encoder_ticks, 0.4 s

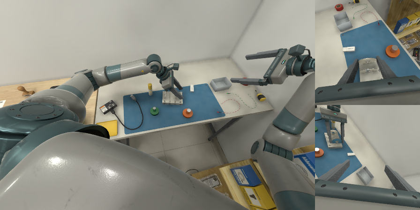R joints 44 11 -2 104 55 -104 123, 704 -125 245, 41 67 -62, 90 -18 40, 128. L joints 46 45 -56 114 -111 64 -10, 586 111 60, 24 -57 -79, -92 -39 0, 64. Torso joints 792. Camera 118 32 621, 48 25 -84, 45 -89 0
2544,2170,2028,3232,2678,863,3453,128,2570,2556,1413,3347,783,2777,1931,64,792

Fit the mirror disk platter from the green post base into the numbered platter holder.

2544,2170,2028,3232,2678,863,3453,128,2558,2552,1409,3336,774,2765,1921,55,792
